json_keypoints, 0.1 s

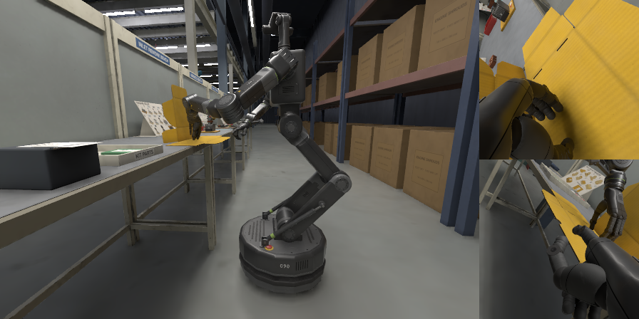R 272 -147 798, 19 33 -92, 46 80 38, 0, tips 49 86 79, 27 143 97, 5 26 97, -8 23 91, -22 27 84. L 502 50 838, 22 -2 -98, 2 100 -2, 38, tips 16 -28 122, 20 -83 125, 4 -79 124, -13 -85 121, -28 -87 109. Base. Camera 101 1261 938, 12 -98 -18, -99 -12 -2
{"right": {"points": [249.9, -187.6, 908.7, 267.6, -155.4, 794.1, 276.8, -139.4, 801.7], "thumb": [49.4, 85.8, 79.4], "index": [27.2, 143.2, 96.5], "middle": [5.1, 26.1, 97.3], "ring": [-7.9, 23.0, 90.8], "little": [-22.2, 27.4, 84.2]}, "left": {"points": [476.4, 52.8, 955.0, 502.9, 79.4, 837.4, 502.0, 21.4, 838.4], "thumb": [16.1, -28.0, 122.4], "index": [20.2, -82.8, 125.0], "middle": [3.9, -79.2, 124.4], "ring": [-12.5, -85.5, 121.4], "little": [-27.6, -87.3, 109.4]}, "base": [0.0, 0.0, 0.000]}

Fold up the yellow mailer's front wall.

{"right": {"points": [239.2, -172.2, 886.6, 262.3, -132.2, 775.3, 271.3, -116.9, 784.5], "thumb": [38.4, 82.8, 86.4], "middle": [5.1, 26.1, 92.3], "ring": [-7.9, 23.0, 85.8], "little": [-23.2, 25.4, 78.2]}, "left": {"points": [476.6, 54.0, 946.2, 502.6, 86.9, 829.1, 501.7, 21.8, 828.7], "thumb": [15.1, -13.0, 124.4], "index": [21.2, -79.8, 125.0], "middle": [3.9, -79.9, 125.0], "ring": [-12.5, -80.5, 121.4], "little": [-27.6, -84.3, 109.4]}, "base": [-0.1, 0.0, 0.001]}
